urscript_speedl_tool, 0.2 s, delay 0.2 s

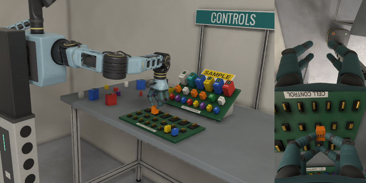R 112 456 1316, -2 100 1, -67 -2 74, 15, tips 18 -14 129, 19 17 130, -19 5 126, -19 -5 126. L -610 319 1833, 0 100 0, 77 0 -63, 34, tips 19 25 131, 19 -25 131, -19 -25 131, -19 25 131. Base. Camera 541, 1 28 96, 100 -2 0

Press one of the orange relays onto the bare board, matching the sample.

speedl(in_tool([-0.001, 0.000, 0.006, 0.00, 0.00, 0.00]), a=5) # right
rq_move(255) # right
set_thumb([0.000, 0.000, 0.000]) # right
set_index([0.000, 0.000, 0.000]) # right
set_middle([0.000, 0.000, 0.000]) # right
set_ring([0.000, 0.000, 0.000]) # right
speedl(in_tool([0.002, 0.001, 0.000, 0.00, 0.00, 0.00]), a=5) # left
rq_move(176) # left
set_thumb([0.000, 0.000, 0.000]) # left
set_index([0.000, 0.000, 0.000]) # left
set_middle([0.000, 0.000, 0.000]) # left
set_ring([0.000, 0.000, 0.000]) # left
set_base([0.000, 0.000, 0.00])
